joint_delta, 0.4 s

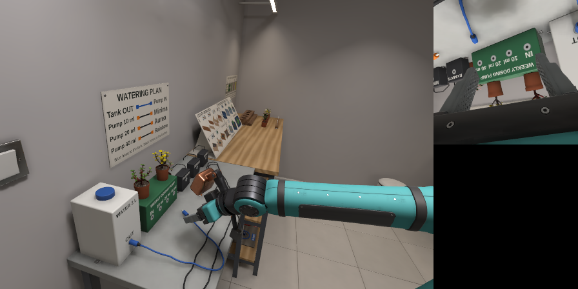R joints 21 -31 132 -25 32 33, 458 -205 972, 62 -47 -63, 61 79 1, 76. Camera 435 368 1420, -4 -93 -35, -100 2 6

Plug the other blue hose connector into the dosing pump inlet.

R534470499491551515500
